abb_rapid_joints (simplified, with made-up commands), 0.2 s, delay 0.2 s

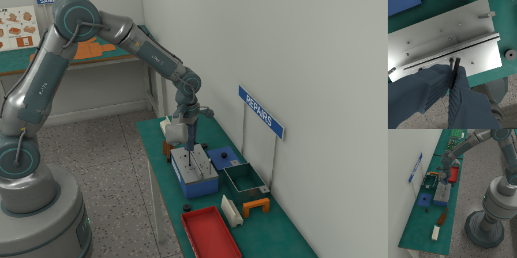R joints -17 29 106 0 44 -137, 534 154 166, 0 0 -100, -44 -90 0, 3. Torso joints 195. Base. Camera 438 -901 898, 9 84 -53, 99 -13 -3
MoveAbsJ [-17.0,29.2,106.4,0.0,44.2,-137.1], v10, fine, tool0;
g_MoveTo 2.7;
Set_torso [195.0];
Set_base [0.0,0.0,0.0];

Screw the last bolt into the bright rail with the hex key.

MoveAbsJ [-17.0,29.5,106.5,0.0,43.8,-137.6], v10, fine, tool0;
g_MoveTo 0.2;
